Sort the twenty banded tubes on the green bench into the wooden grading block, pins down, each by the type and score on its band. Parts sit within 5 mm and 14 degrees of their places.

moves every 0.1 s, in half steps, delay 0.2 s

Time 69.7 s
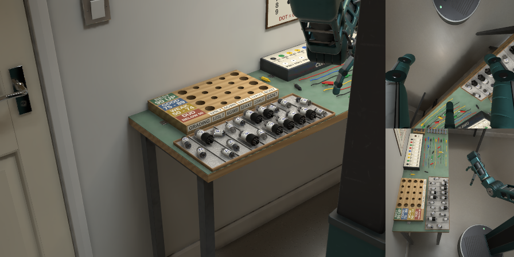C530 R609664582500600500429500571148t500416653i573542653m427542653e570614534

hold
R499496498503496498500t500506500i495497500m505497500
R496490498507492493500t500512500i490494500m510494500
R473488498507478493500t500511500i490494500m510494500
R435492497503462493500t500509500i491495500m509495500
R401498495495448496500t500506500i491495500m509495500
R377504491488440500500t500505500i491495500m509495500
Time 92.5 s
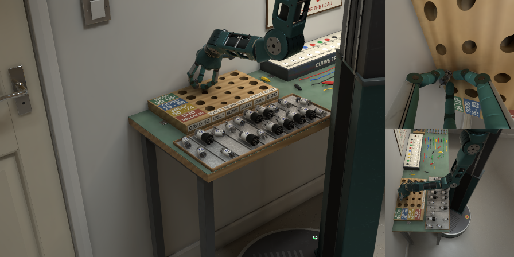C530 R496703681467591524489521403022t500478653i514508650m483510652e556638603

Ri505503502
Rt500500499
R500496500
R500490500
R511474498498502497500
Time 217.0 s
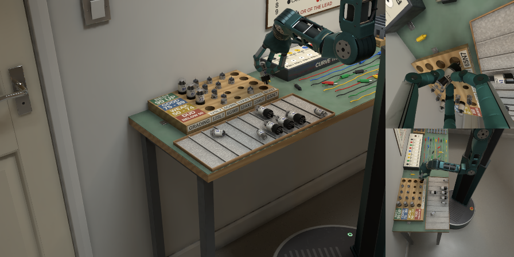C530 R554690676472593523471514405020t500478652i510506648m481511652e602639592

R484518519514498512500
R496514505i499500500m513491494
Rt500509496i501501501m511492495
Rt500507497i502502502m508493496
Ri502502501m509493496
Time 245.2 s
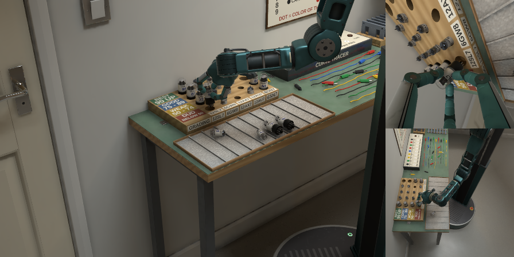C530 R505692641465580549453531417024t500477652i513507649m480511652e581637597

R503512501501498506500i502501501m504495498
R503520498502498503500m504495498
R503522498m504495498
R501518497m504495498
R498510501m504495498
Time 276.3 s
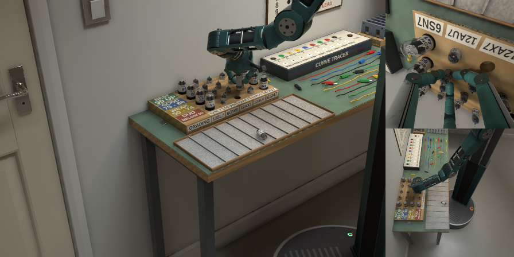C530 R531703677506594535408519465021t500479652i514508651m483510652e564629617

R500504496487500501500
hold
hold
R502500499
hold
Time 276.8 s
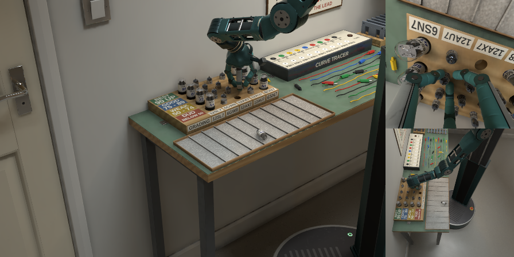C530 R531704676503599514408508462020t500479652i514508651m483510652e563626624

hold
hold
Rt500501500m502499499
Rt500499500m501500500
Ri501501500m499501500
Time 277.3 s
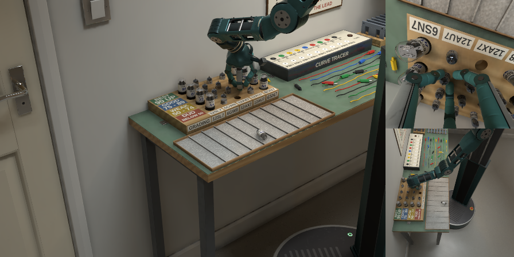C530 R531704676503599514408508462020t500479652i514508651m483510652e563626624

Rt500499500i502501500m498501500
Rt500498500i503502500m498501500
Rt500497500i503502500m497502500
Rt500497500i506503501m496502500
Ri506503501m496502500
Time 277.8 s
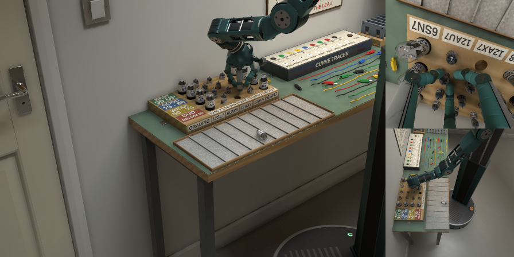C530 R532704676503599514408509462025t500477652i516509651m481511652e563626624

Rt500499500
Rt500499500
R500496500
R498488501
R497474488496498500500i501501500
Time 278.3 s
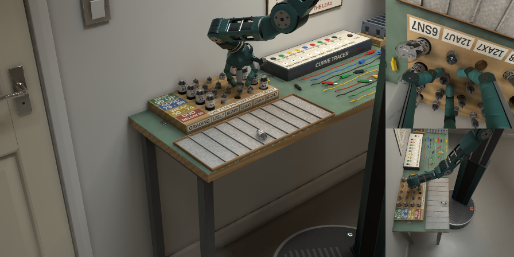C530 R532704676503599514408509462035t500474652i522513652m477513652e563626624

R495456465488492500500
R498462431478484502500
R499486398466476502500
R501506375457470503500
R505514370454466502500
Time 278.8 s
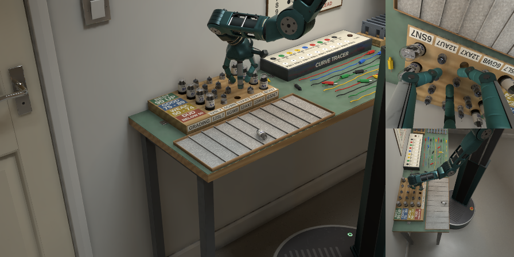C530 R531697669502600506410505456036t500474652i523513652m477513653e567629620

R512516371454464502500
R517514370454462502500
R523508376455460504500
R528506385456460505500
R526508412464470503500
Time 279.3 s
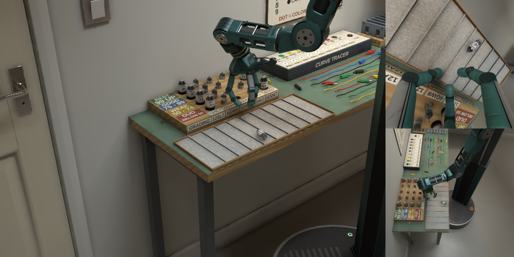C530 R533700634505595468428481433036t500474652i523513652m477513653e576635609

R519510451478486499500
R511508479491496496500
hold
hold
hold
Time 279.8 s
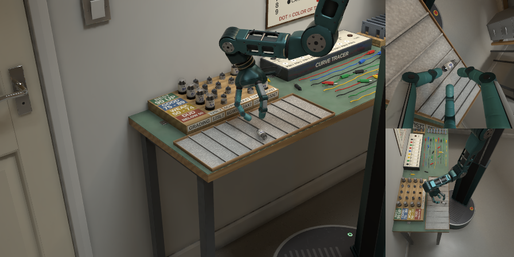C530 R540701614514584447444463426036t500474652i523513652m477513653e581637605

R504516491492508486500t500504500i497498500m504498500
R506534482485514472500
R503540482486514466500i497498500
R501536483488510470500t500503499i496498499m504497498
R502528487493504481500t500501500i499500500m501500500
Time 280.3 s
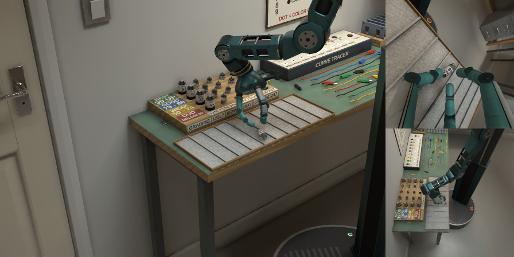C530 R541706611521577440434466433030t500477652i521512652m480512653e576635607

R504518491t500501500i498499500m503498499
R506510494t500504499i495497498m506497498
Rt500499501i500500501m499501501
hold
R500500500m496502501
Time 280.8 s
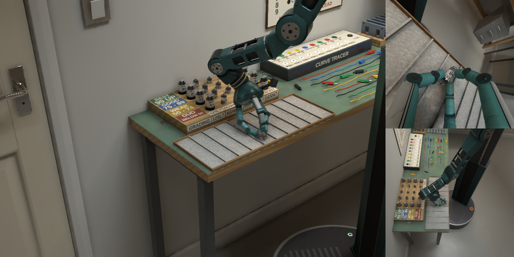C530 R541711608528572436429472436022t500480651i517510651m484509651e565630611

Ri498499500m502499500
R500504500t500499500i498499499m502499499
R500506500t500503499i494497498m506496498
R500506500t500504499i494496497m507496497
hold
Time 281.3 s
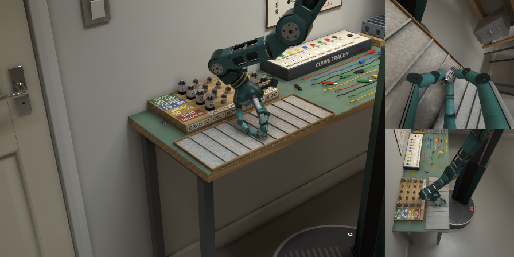C530 R542711608529572437429472436022t500481651i516510652m483510652e565630611

Rt500503499
hold
R500496500t500503499
R500488500501500502500
R502478499503498510500t500503499m504497498
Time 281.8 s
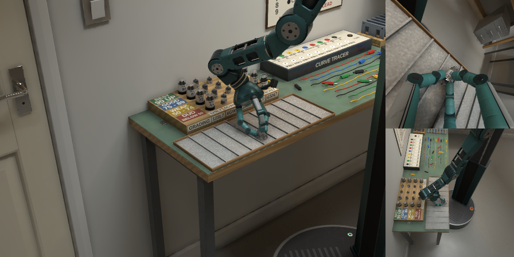C530 R542711608528572437429472436016t500482651i511506649m484509652e564630611

R503470498508496521500t500502499i502501501m502499499
R505466504517492532500
R501462518527488537500
R491456550541488529500t500503499m504498499
R478452583554492519500i499499500m504497498
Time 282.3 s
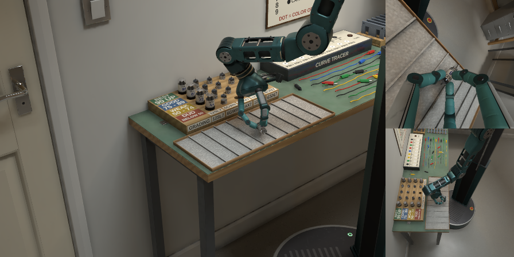C530 R542705610517582445437466430018t500481652i512507650m484509652e578636605

R468460601558498511500t500504499m505497498
R468474606560500510500t500505498i497499499m506496497
R473482601559496520500m506496498
R478486598561488531500
R481492596561482535500
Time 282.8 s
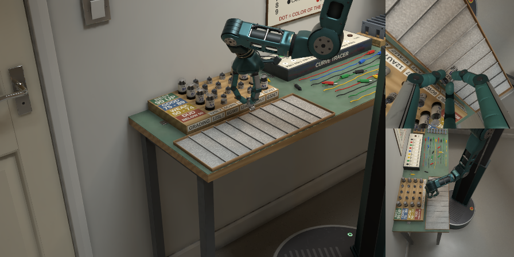C530 R535696634504600492445495417016t500482652i511506650m484509652e585638602

R482498593560480534500
R484510573547484527500
R488520549530490519500
R492520526515494510500
R498514508
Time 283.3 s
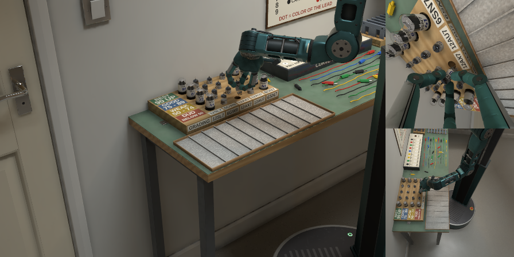C530 R529695657474590536455522413015t500482652i510506649m484509652e596639598

R500506500t500504499i501500501m504497498
Rt500503499i502501501m502498498
Rm502498499
Rm503497499
R500502500m503497499
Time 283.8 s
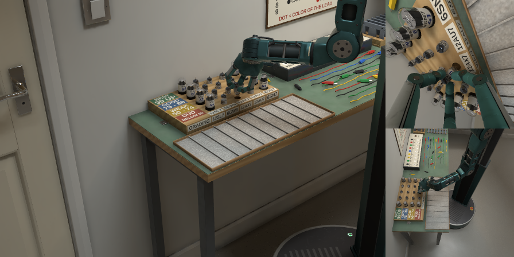C530 R528697659472588539456524414016t500482652i511506650m484509652e597639597

R501510497501500502500
R504516495505500504500
R504516495
R501512497
R497508502
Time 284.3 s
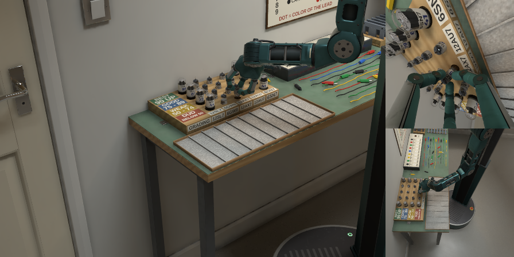C530 R529700659470586541455525414017t500482652i512507650m484509653e598639597

R496504505
R499504503
R502506499496500498500
R500506500484500489500
R498506501471500480500
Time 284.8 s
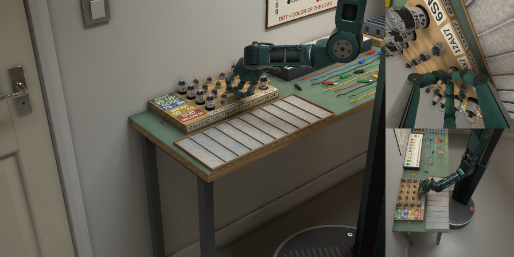C530 R528701659470586541455525414017t500482652i512507650m484509653e597639597

R497506502475500482500
R498508501483500487500
R501508502485500490500
R501508502485500490500
R499506503
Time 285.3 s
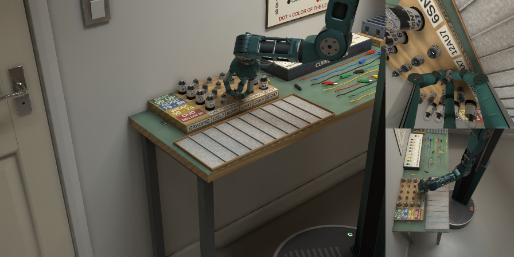C530 R528703659482595524458515410017t500482652i512507650m484509653e590639601

R496506505495500496500m504497498
R496504505t500503499i499499500m505496498
Rt500503499i498499499m505496497
R500504500t500504499m506496497
R504502495m506496497
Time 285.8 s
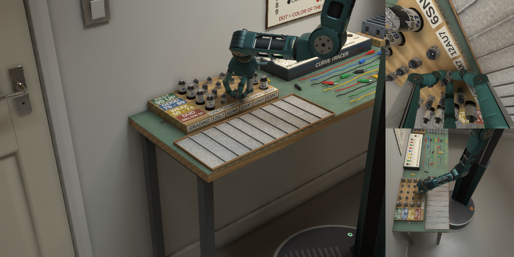C530 R528704659486597518459511410016t500482651i511507650m484509652e586638603

R508502490m506496497
R509502488t500505498
Rt500503499i501501501m503497499
R502498496i502501501m502498499
Ri501501501m502499500
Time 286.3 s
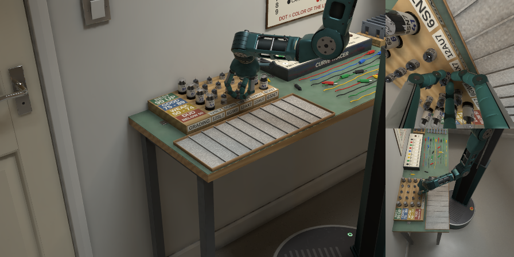C530 R530704658486597518459511410015t500482652i510506650m484509652e588638602

hold
hold
Rt500498500i502501500m499501500
Rt500494501i507504501m494503501
Rt500491501i509505502m491505501
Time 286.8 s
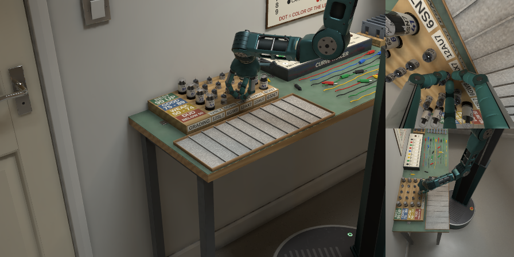C530 R530704657486597518459511410012t500485651i512507651m487507651e589638602

Ri508505502
hold
R500498500
R501488497
R502474496
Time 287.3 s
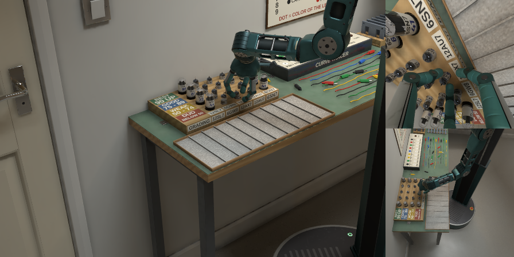C530 R530704657486597518459511410032t500476652i521512652m479512652e589638602

R505454492
R506442491
R506444491
R505456492
R502476496
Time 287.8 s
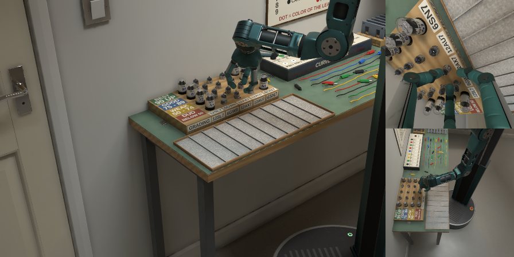C530 R531693656486597518459511410033t500475652i522512653m479512652e591639601

hold
hold
R500500500
R500498500t500502500i498499499m502499500
R500492500t500502499i496497498m503498499
R498488501500504500500t500501500i498499500m501499500
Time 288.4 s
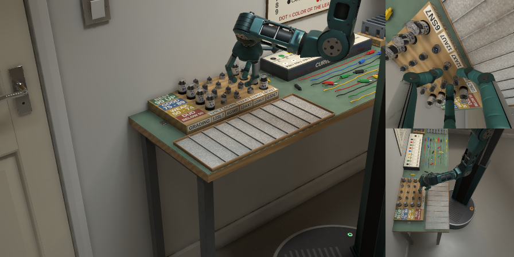C530 R531689655486597518459511410033t500475652i522512653m479512652e592639600

R487502506489526502500t500502499i497499499m502499499
R476520510478550502500t500504499i495497498m506497498
R473532514475564501500t500499500i499500500m501500500
R477536516477568497500t500502500i497498499m503498499
R485536518480570491500t500498502i503502502m497502502
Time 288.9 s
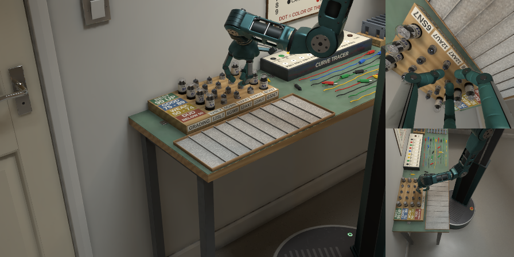C530 R529690656488598513442503418025t500479651i517510651m482510651e584638604

R493534516483566487500t500499501
R499540510489548490500
R503544505496526493500
R504532500
R502514499
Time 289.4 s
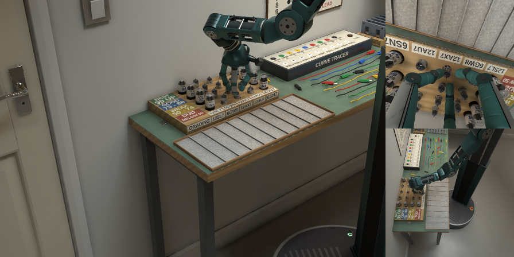C530 R526701659499600501406499466027t500478652i519511652m481511653e565629618

hold
R500502500
hold
hold
Rt500503500i497499500m503498500
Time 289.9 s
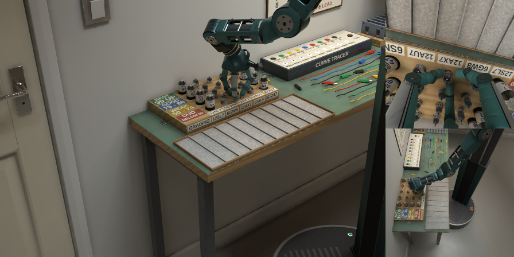C530 R527704659500600500406500467028t500477652i519511653m481511653e563628620

Rt500505500i496497500m505497500
Rt500505500i495497500
Rt500501499i498499499m502499499
Rt500503498i496498497m505497497
Rt500505498i495497497m507496496
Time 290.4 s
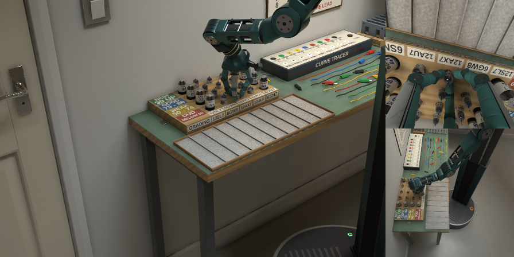C530 R526704659500600500406500467020t500481653i515509653m484509653e563628620

Ri495497498
Rt500505498i497498499
Rm505497498
hold
R499500498t500503499i500499500m503498499
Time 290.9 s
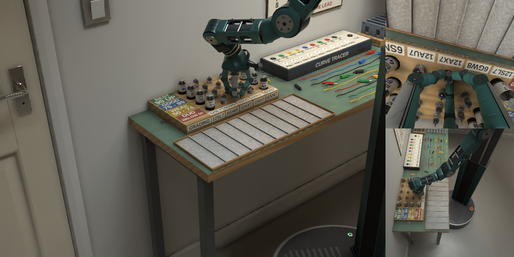C530 R527704659500600500406500467016t500481652i512507650m485509652e563628620

R502500496
R504500495
R506500494
R507500496
R505500497
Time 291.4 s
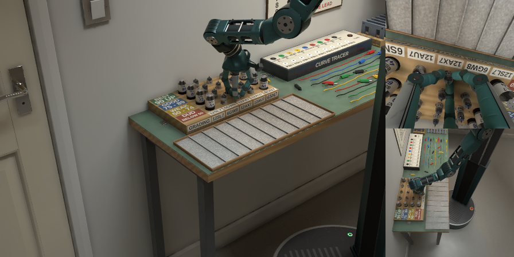C530 R527704659500600500406500467017t500481652i512507651m485509652e564628619

hold
Ri498498498m503497498
Rm503497498
Ri499499499m502498499
Rt500501500i500499500m501499500
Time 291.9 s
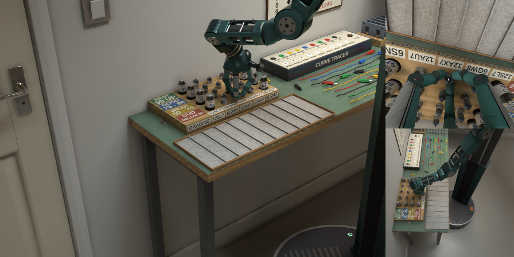C530 R528704658500600500406500467016t500482652i512507651m485509652e565629618

Rt500499500i501500501m500500501
Rt500498500i502501501m499500500
Ri502501500m499501499
Rt500497500i503502500m498501499
Rt500495500i506503500m496503500
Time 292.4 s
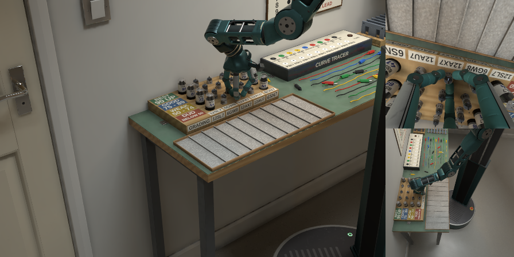C530 R528704658500600500406500467019t500480652i513508651m483510653e565629618

Ri506504501
Ri505503501
Ri503502501
hold
R500494500
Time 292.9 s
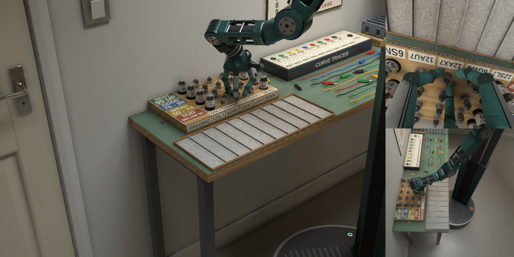C530 R528704658500600500406500467031t500475652i519511652m479512652e565629618

R498484501m499500500
R501464502498496501500
R504446500499488503500
R524444490499472505500
R544450480497456507500
R564458478496444505500
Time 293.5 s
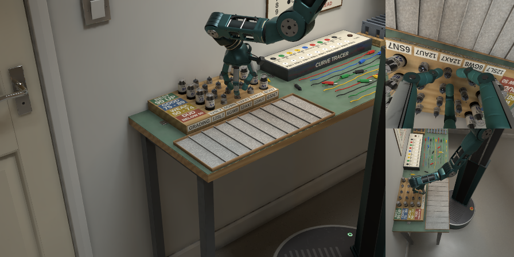C530 R528699659499600500406499465032t500475652i521512652m479512652e567630617

R571464478500440500500
R573464481504442495500
R570464483506448494500
R550474490504464495500
R527486495502482496500
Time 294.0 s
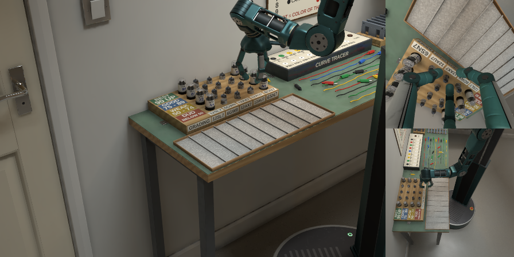C530 R541687654497600498430496428033t500475652i521512652m478512652e587638605

hold
R503500501502498499500
hold
R500500500
hold
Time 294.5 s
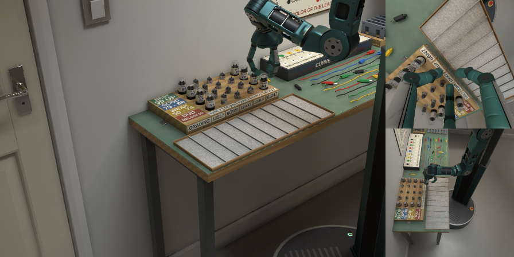C530 R551682652500600500448500414033t500475652i521512652m478512652e594639600

hold
hold
hold
hold
hold
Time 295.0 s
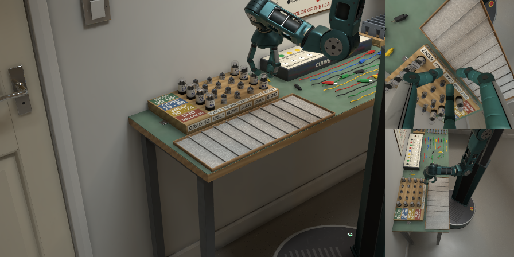C530 R551682652500600501448500414033t500475652i521512652m478512652e594639600

hold
hold
hold
hold
hold
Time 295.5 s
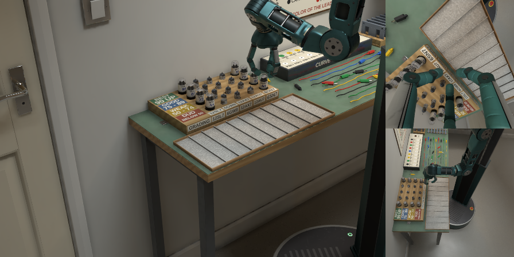C530 R551682652500600501448500414033t500475652i521512652m478512652e594639600

done
